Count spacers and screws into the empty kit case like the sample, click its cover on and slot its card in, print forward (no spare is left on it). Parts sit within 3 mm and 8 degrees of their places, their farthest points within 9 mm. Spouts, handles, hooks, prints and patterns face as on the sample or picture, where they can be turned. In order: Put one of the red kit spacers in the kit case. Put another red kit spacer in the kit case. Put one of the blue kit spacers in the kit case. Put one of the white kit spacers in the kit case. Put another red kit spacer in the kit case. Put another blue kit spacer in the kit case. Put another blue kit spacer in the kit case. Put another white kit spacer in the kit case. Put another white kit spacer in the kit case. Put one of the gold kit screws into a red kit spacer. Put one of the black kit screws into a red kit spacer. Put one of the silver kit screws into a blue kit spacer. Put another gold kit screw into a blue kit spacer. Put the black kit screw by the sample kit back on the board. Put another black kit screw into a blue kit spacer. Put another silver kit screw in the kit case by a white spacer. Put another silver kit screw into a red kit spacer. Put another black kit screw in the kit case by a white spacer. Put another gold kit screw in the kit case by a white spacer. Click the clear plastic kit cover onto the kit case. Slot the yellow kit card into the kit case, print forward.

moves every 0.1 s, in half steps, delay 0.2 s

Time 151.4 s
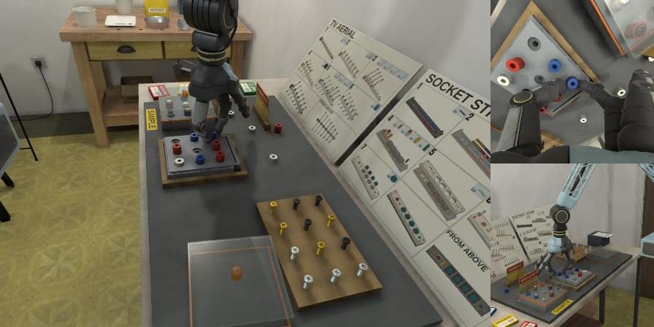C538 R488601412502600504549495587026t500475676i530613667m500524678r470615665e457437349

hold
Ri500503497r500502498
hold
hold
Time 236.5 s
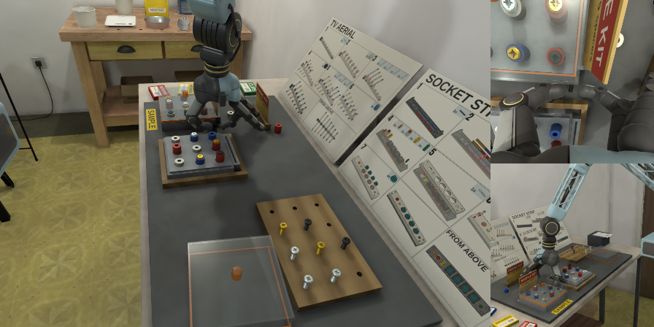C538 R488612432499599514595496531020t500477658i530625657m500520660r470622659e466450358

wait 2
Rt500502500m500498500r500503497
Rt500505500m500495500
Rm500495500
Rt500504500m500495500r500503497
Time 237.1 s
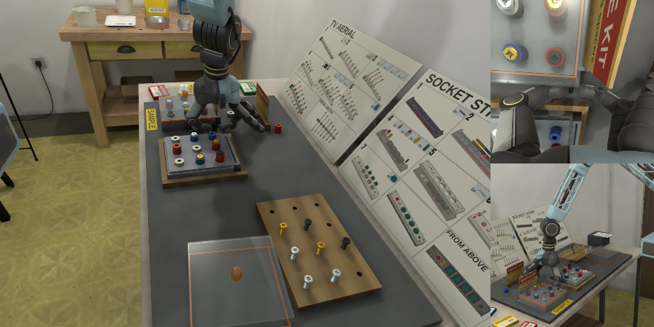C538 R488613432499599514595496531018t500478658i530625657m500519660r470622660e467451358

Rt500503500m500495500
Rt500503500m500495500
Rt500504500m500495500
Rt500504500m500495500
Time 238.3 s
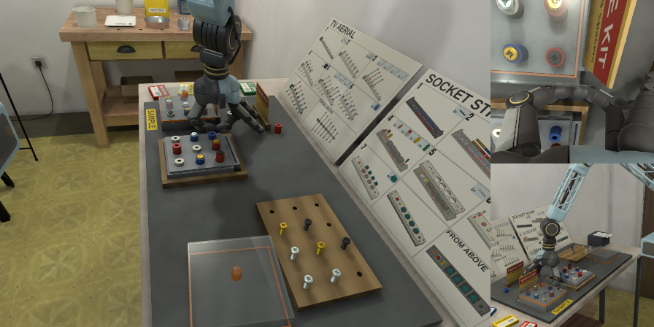C538 R488613432499599514595496531000t500486658i530621660m500508660r470619662e467451358

Ri500492506m500495498r500495504
R501498498i500492505r500496503
R500494496i500492505r500495504
R501488494t500503498i500493504r500498501
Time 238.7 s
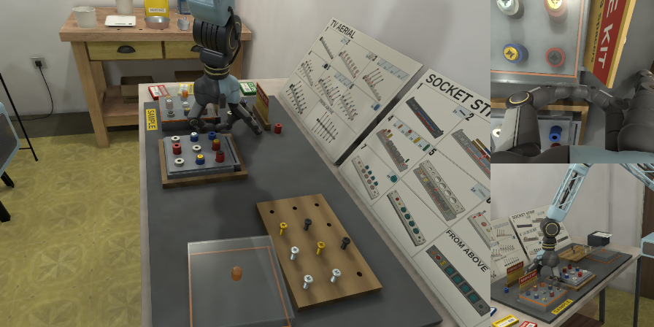C538 R489613432499599515595496531000t500486658i530612667m500508660r470613666e466451358

R501484494t500503499i500493504m500496498
R501482494i500494503r500501499
R501484494t500503499r500497502
R502490497r500495503
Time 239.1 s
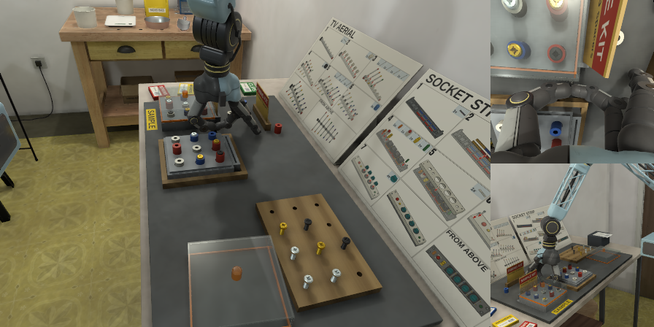C538 R489611431499599515595496531000t500487657i530603672m500506660r470610669e466448356

R501496498
hold
Rt500502499i500503499m500498499
R500498500i500506497r500501499
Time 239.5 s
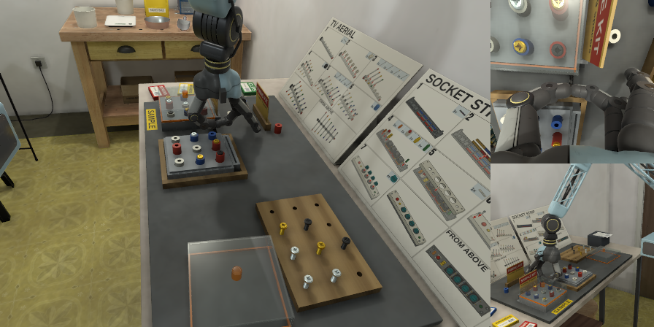C538 R489609430499599514595496531000t500487658i530600673m500506660r470605671e466448355

R501488498t500501499i500507496r500502498
R500476496i500505497r500503498
R501464491i500504497r500504498
R503458488i500503498m500498499r500503498
R503462483
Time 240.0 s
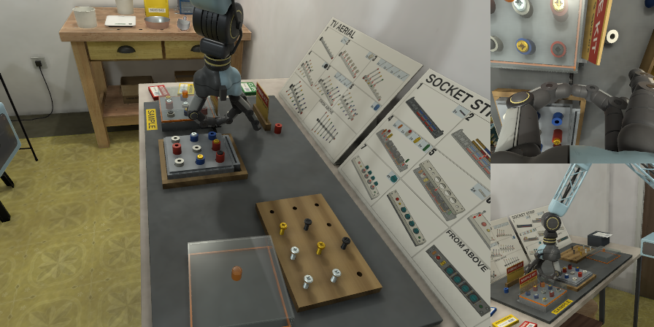C538 R489605430500599515595496531000t500487658i530607670m500507660r470608670e464444353

R503468483
R503476486
R502480489
R500488493t500501499r500501500
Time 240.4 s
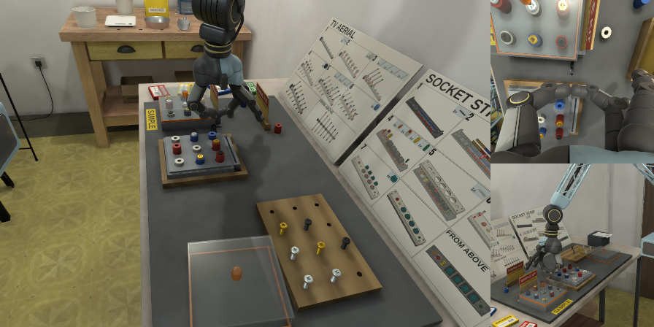C538 R490597427500599515595496530000t500487658i530610668m500507660r470609668e463439347

R500492496
hold
hold
R501500498
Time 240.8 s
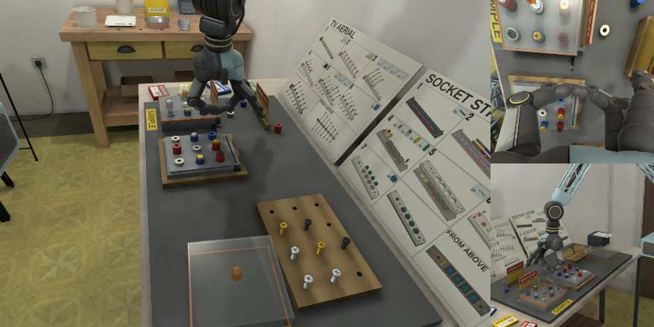C538 R490595425499599515595496531000t500486657i530610668m500507660r470611668e462438346

Rr500500499
hold
Rr500500499
R500504504t500500499i500502499m500500499r500502499
R498512511t500496500i500507495m500506500r500507496
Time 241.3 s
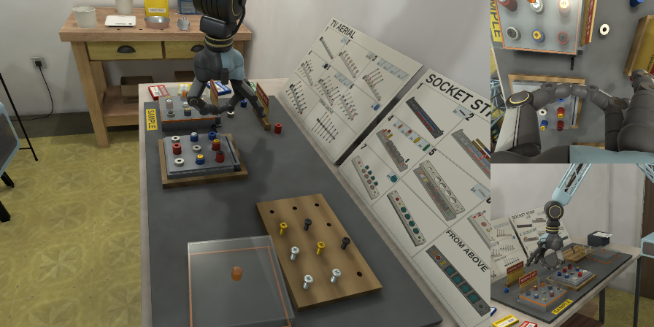C538 R490595425499599514595496531000t500486657i530610668m500507660r470610668e462438346

R494520519t500492500i500512491m500512500r500510493
R492526526t500492501i500513490m500513501r500512491
R493530528501502498500i500509493
R495532525m500504500
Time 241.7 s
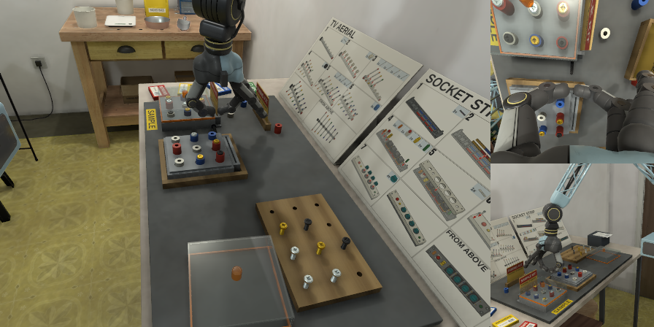C538 R489599429499599514595496531012t500481657i530621660m500516660r470620661e463441350

R495534518m500501500
R498534511
R498532503
R497524501
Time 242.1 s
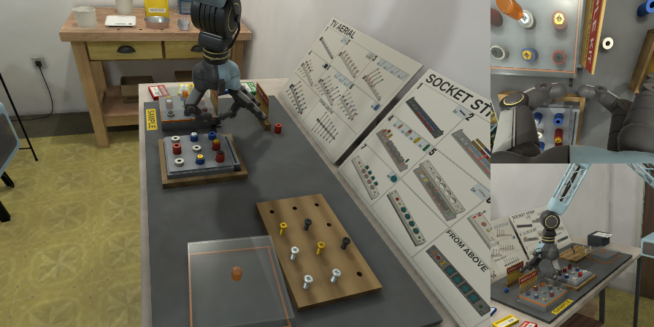C538 R488607433500599515595496530019t500478658i530625657m500520660r470625657e464447356

R500516500t500501500
R500510500
R500506500
hold
